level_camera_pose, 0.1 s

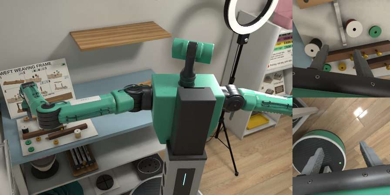R 580 1144 1413, 0 100 0, 100 0 -9, 76. L -583 1058 1227, 1 100 1, 100 -1 7, 52. Base. Camera 1151, 3 58 81, 100 -5 0
R645786603500600500600500491076 L354764557501600501600499507052 B500500500

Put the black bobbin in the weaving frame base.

L343767552501600501600499507052
